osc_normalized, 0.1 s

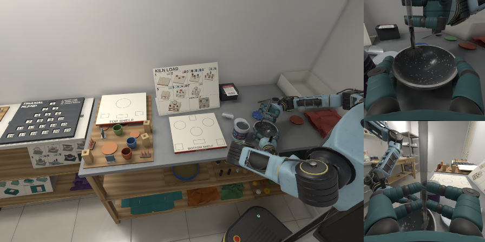R 436 -207 144, 14 99 1, 99 -14 0, 4, tips 19 -11 108, 19 10 108, -19 10 107, -19 -11 108. L 375 -194 51, 60 -77 -21, -79 -62 0, 112, tips 19 66 131, 19 -66 131, -19 -66 131, -19 66 131. Base. Camera 102 667 918, 53 -45 -72, -63 -78 2

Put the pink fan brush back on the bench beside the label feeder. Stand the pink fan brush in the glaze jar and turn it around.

[-0.067, 0.017, 0.061, 0.000, 0.000, 0.000, 1.00, 0.000, 0.000, 0.000, 0.000, 0.000, 0.000, 0.000, 0.000, 0.000, 0.000, 0.000, 0.000, 0.000, 0.000, 0.000, 0.000, 0.000, 0.000, -1.00, 0.000, 0.000, 0.000, 0.000, 0.000, 0.000, 0.000, 0.000, 0.000, 0.000, 0.000, 0.000, 0.000, 0.000, 0.000]
